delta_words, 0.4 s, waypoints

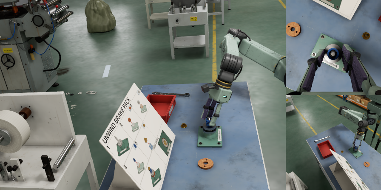R 184 737 1202, -39 91 -10, -26 0 97, 46. Base. Camera 830, -6 44 90, 99 13 0

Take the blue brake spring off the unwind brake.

R right 0 tipaway 0 close 25 B500500500
